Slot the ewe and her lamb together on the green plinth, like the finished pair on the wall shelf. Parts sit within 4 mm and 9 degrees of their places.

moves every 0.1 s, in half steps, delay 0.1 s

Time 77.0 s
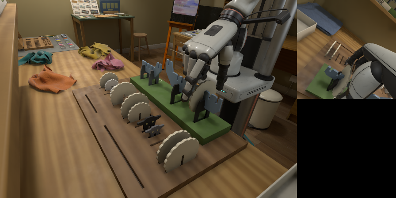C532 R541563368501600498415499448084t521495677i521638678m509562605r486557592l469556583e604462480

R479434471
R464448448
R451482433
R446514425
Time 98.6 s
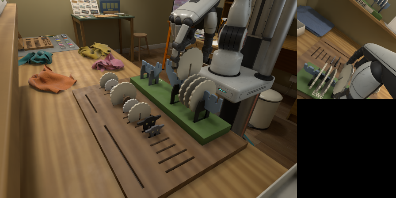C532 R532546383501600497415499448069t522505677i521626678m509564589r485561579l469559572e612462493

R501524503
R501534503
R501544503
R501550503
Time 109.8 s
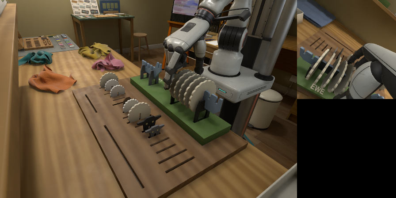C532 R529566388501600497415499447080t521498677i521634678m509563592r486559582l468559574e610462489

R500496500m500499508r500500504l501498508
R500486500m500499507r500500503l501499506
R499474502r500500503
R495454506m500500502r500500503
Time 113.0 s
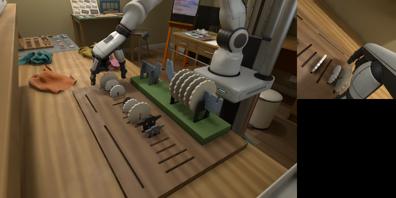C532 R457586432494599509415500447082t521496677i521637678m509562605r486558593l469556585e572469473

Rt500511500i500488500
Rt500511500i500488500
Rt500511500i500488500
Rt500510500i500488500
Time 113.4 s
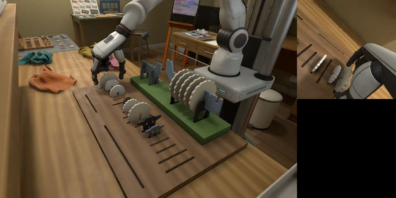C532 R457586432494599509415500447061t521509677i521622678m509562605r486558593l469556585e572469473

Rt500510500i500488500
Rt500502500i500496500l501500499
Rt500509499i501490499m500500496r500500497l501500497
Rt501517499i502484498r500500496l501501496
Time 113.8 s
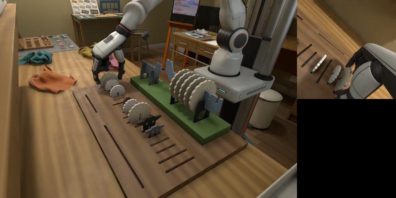C532 R457586432494599509415500447053t521514677i521615678m509562605r486558593l470556584e572469473

Rt501519499i502483498m500500495r500500496
R500496500t501522498i502480498m500500495r500500496l501501496
R500488500r500500496
R502476501m500500496r500501496l501501497
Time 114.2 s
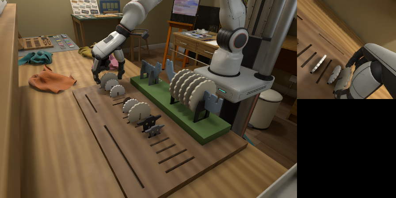C532 R457586432494599509415500447052t521515677i521613678m509562598r486557588l470557580e572469473

R504454502m500500496r500501496l500501497
R507434499
R522418489m500500496r499501496l500500497
R540414478m500500496r499501496l500501497
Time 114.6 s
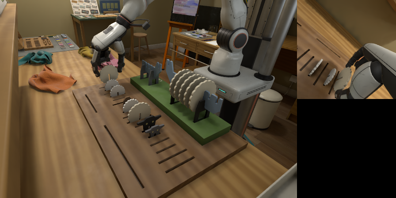C532 R458575432494599509415499447051t521515677i521614678m509562594r486558584l470558576e576467475

R557416468
R567424465m500501497r500502498l500501498
R574432461
R576438460
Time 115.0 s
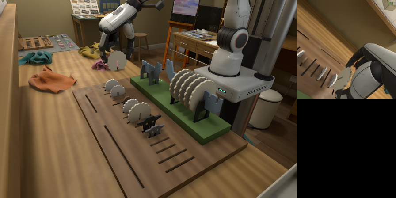C532 R470558425493599509415499447052t521515677i521614678m509563590r486560580l469559573e590463477

R577444458t502520498m500501500r499501499
R578446457
R581450456
R583454455
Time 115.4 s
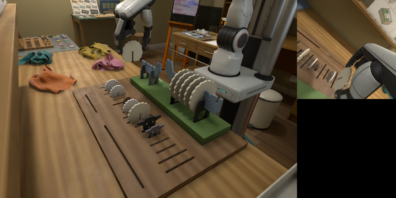C532 R486545416493599509415499448052t522515677i521614678m509564589r485561580l469559573e603462482

R587458452
R588462450
R588472450
R591484450
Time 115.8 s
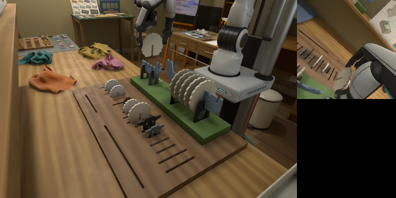C532 R505537405493599509415498448052t522515677i521614678m509564589r485561580l469559572e612462488

R590506451
R583524455
R560542465
R534548481
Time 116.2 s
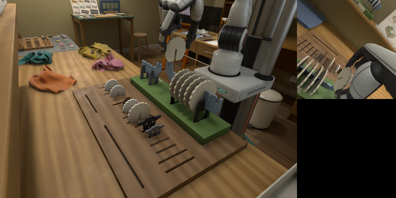C532 R523539395493599509415499448052t522515677i521614678m509564589r485561580l469559572e614463494

R515544492
R505530498
R502514501
hold
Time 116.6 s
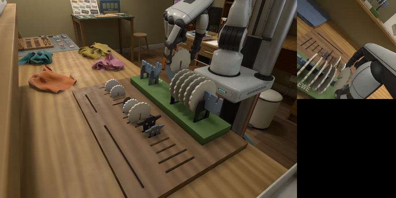C532 R526547393494599509415500447052t522515677i521614678m509564589r485561580l469559572e612463493

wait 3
R499500502
hold
R499500502
hold
hold
R499504502
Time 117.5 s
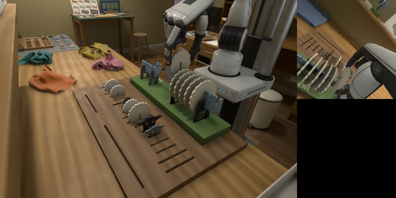C532 R526547393494599509415500447052t522515677i521614678m509564589r485561580l469559572e612463493

R498512504
R500524504
R501530503
R500538500
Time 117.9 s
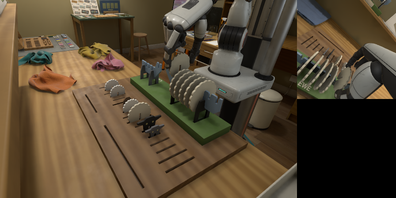C532 R526551393494599509415500447052t522515677i521614678m509564589r485561580l469559572e612462493

R500542500
R499542502
R501540503
R501534503
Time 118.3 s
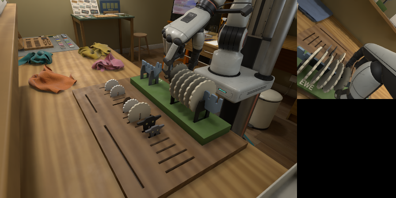C532 R525560393494599509415500447052t522515677i521614678m509564589r485561580l469559572e610462490

R501524503
R499510502
Rt500520498
hold
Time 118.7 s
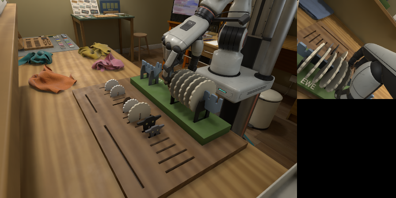C532 R525565393494599509415500447052t521515677i521614678m509564589r485561580l469559572e609462489

hold
Rt500510499i501490499
Rt501500500i500499500
Rt501499500i500501500
Rt501499500i500502500
Rt500498500i500502500
Rt500498500i500503500
Rt500492500i500509500m500499506r500500504l501498503
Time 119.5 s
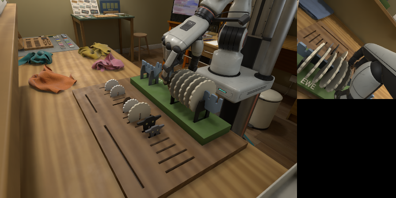C532 R525565393494599509415500447057t522512677i521617678m509564589r485561580l469559572e609462489

Ri500510500m500499508r500498505l501496505
Rm500500508r500497510l501497508
Rt499499500m500500508l500499505
Rm500499507r500500505l501500503
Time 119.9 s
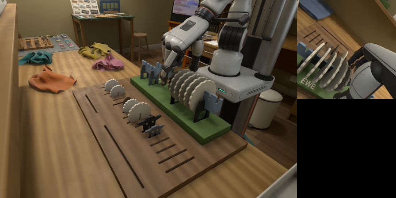C532 R525565393494599509415500447068t522505677i521627678m509563598r486558587l469556579e609462489

Rm500499506r500500503l501500502
R500494500m500499504r500500503l501500502
R502482501m500500502l500500503
R497464501r500500502
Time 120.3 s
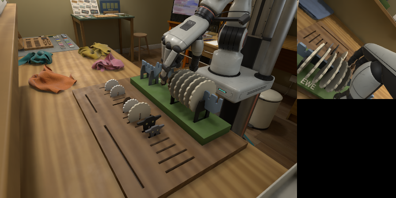C532 R526564393494599509415500447067t521506677i521627678m509562605r486558592l470556582e609462489

R492442498l501500502
R478434486
R452438471l501500501
R430462458
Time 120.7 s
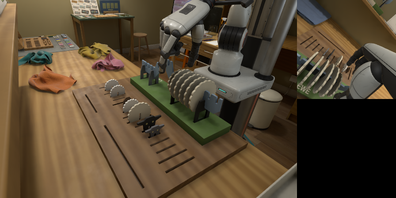C532 R522552391494599509415499447067t521506677i521627678m509562605r486558593l470556584e610462490

R416494449
R416524449
R420544450
R428562457
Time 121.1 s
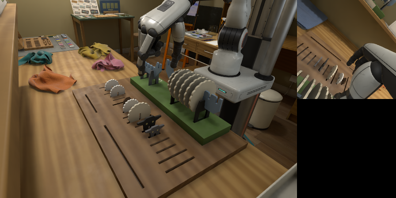C532 R505552380495599510415501447067t521506677i521627678m509562605r486558593l470556585e599462475

R442578464
R460588477
R477592488
R491590495
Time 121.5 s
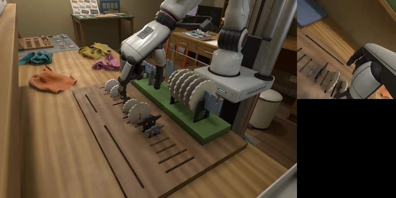C532 R493569373495599510415501447067t521506677i521627678m509562605r486558593l470556585e587466462

R500576500
R503556504
R503536504
R503520504
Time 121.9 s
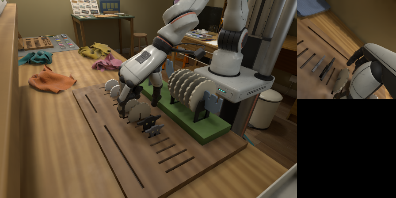C532 R492584372495599509415500447067t521506677i521627678m509562605r486558593l470556585e582469457

R502506501
hold
hold
hold
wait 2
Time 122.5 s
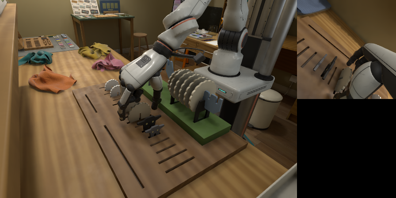C532 R493586372494599509415500447067t521506677i521627678m509562605r486558593l470556585e581470456

R503496504
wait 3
Rt500506500i500495500
Rt500511500i500489500
Rt500512500i500488500
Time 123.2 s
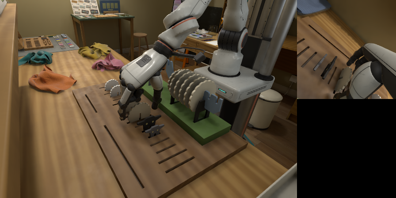C532 R493586372494599509415500447066t521507677i521626678m509562605r486558593l470556585e582470456

Rt500511500i500488500
Rt500499500i500499500
Rt501505500i501494500m500500498r500500499l500500499
Rt501513499i501487499m500499495r500500496l501500496
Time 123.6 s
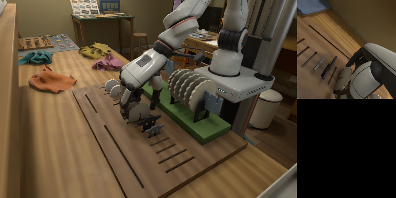C532 R493586372494599509415500447053t521515677i521617678m509562605r486558593l470556585e582470456

Rt501519498i502481498
R501492503m500500495r500500496l501501496
R501484503t501521498i502480498m500500495r500500496l501501496
R501464503r500500496
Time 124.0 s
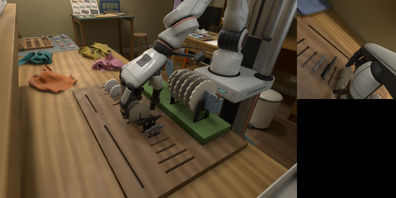C532 R493585373494599509415500447051t521516676i522615678m509561599r486557589l470556580e582470456

R502444501m500500496r500501496l500501497
R509424500m500500496r500501496l500501497
R521410499
R536404496m500500496r500501496l500501497
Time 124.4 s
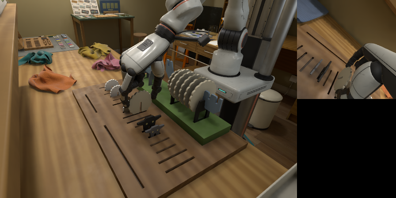C532 R494572372494599509415499447051t521517677i522615678m509562594r486558584l470558576e585467460

R549406491
R564418490m500501497r499501497l500501498
R574426486
R581434487m500502498r499502498l500501499
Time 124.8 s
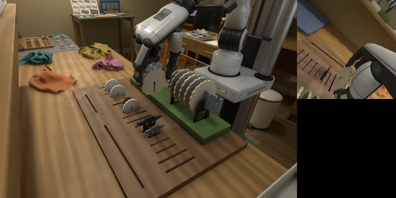C532 R508551369493599508415499447051t521517677i522615678m509562590r486559580l469559573e595464469

R586438485
R589444484
R591452484
R594470483
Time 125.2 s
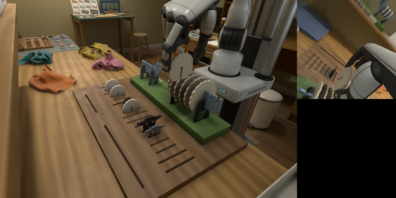C532 R524540366493599508415498447052t521517677i522615678m509564589r485560579l469560572e600462474

R596492484
R581518487
R551542492
R523548498
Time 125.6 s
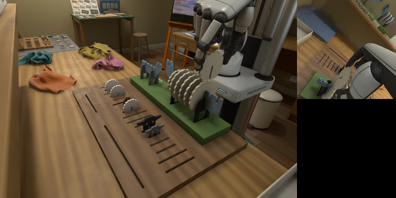C532 R542540363493599509415498448052t521517677i522615678m509564589r485560579l469560572e604462477

R509538500
R502520501
R499508502
hold
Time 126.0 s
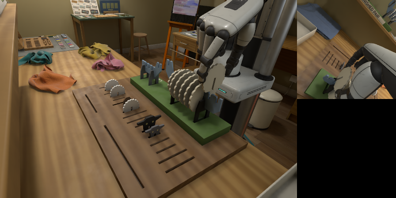C532 R544548362494599509415499447052t521517677i522615678m509564589r485560579l469560572e603462476

hold
hold
R502504505
R502512505498502499500
R501520503
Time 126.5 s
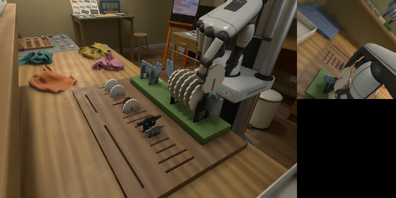C532 R545549363494599509415500448052t521517677i522615678m509564589r485560579l469560572e603462476

R499528502
R501538503
R500544504
R499542502
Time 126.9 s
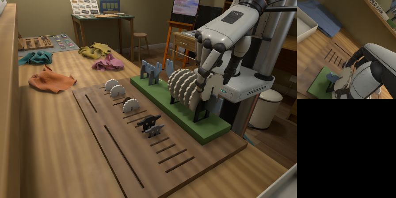C532 R545556362495599508415500448052t521517677i522615678m509564589r485560579l469560572e603462474

R499538502
R499532502
R500524504
R501512503
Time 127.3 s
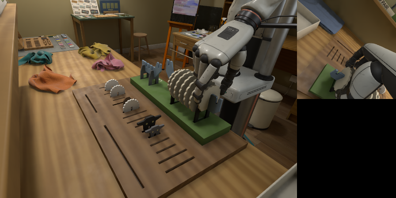C532 R545564362495599509415500448052t521517677i522615678m509564589r485560579l469560572e602463471

hold
Rt503520498i501480498
hold
Rt502515499i501485499
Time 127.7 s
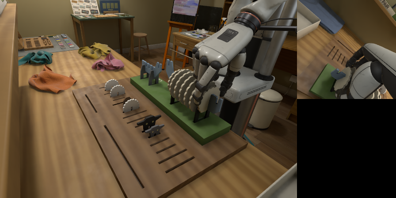C532 R545565362494600508415499448052t521517676i521615678m509564589r485560579l469560572e602463471

Rt500505500i501495500
Rt499500500i501501500
Rt499499500
Rt499498500i500502500
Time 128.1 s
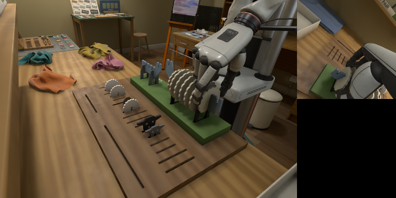C532 R545565362494600508415499448054t521515677i522617678m509564589r485560579l469560572e602463471

Rt500498500i500502500
Rt500495500i500505500m500499503r500499502l500499502
Rt500491500i500510500m500499508r501496504l500500504
Ri500508500m500497511r500498509l501498505
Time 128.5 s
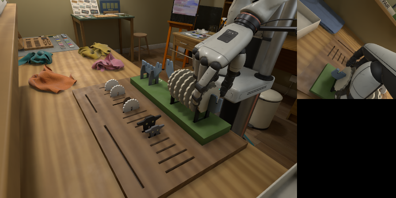C532 R545565362495600508415500448059t521512677i522621678m509563590r485560581l468559573e602463471

Rt501496500m500498510r500499506l502497508
R499496502m500500508r500500504l501498505
R499486502m500501505r500500503l500500504
R498472504m500501503r500500503l500500503
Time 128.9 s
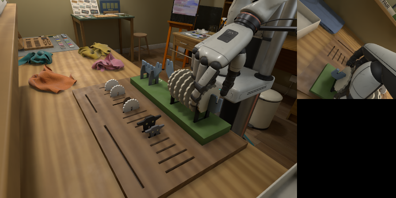C532 R545565362494599508415500448067t522506677i522627678m509561603r486557588l469556581e602463471

R496452503m500500502r500500503
R488434501m500500501r500500503
R469426500r500500503l501499501
R445430499498500499500l501499501
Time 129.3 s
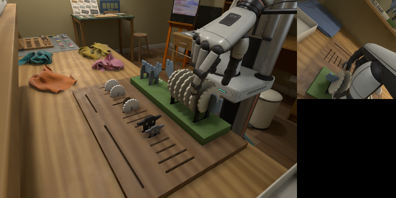C532 R541552362494600508415499448067t522506677i522627678m509562605r486557592l469556584e603462474

R423456497496500498500
R411484498495500497500
R405510497493500496500
R407524498493500496500
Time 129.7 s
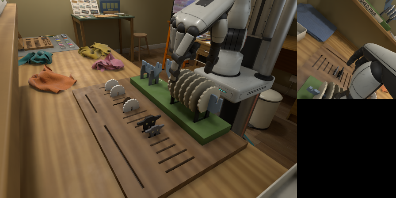C532 R526546361497600506415500448067t522506677i522627678m509562605r486557593l470555585e600463471

R411540498492500498500
R418552499494500499500
R433566500496500500500
R447576498495500502500
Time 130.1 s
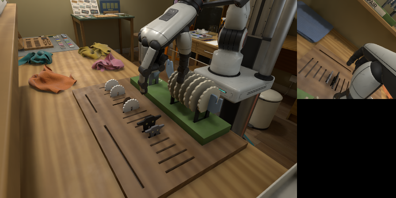C532 R508556360500600502415501448067t522506677i522627678m509562605r486557593l470555585e592465464

R464588500
R484592501
R496582503
R501568503
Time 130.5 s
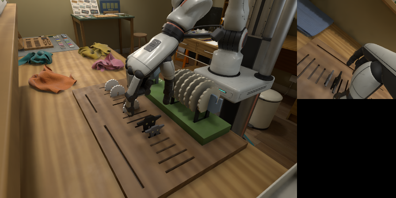C532 R501575359500600501415500447067t522506677i522627678m509562605r486557593l470555585e585468457

R504544502
R504526502
R504510502
hold
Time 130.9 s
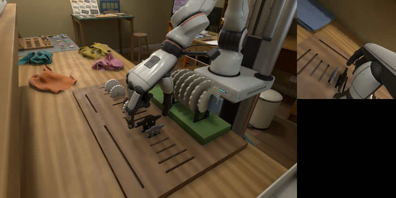C532 R501583359499600500415499447067t522506677i522627678m509562605r486557593l470555585e583470453

hold
R501498503
Rt500503500i500497500
Rt500509500i500492500
Rt500512500i500488500
Rt500512500i500488500
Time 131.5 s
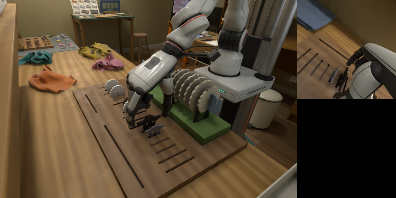C532 R501584359499600500415499447063t522509677i522624678m509562605r486557593l470555585e583470453

Rt500511500i500488500
Rt500502500i500496500
Rt500510499i501490499m500500496r500500497l500501497
Rt501517499i502483499r500500496l501500496
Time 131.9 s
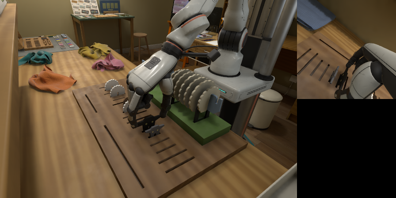C532 R501584359499600500415499447053t522515677i521617678m509562605r486557593l470555585e583470453

R501496503t501519498i502482498m500500495r500500496l501501496
R501488503t501521498i501480498m500500495r500500496l501501496
R501476503r500500496
R501454503m500500496r500501496l501501497
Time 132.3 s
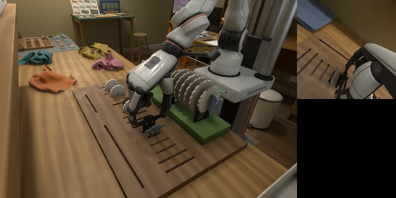C532 R501583359499600500415499447052t522516677i522616678m509562600r486557589l470557580e583470454

R503436508m500500496r500501496l500501497
R507422522
R513416536m500500496r500501496l500501497
R517418547m500500496r500501496l500501497
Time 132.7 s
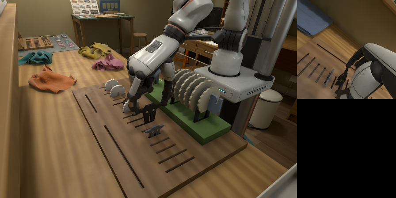C532 R501571361499600500415499448052t522516677i521616678m509562594r486558584l470558576e587467459

R520424553
R522428558m500501497r499502498l500501498
R521428560
R524432564
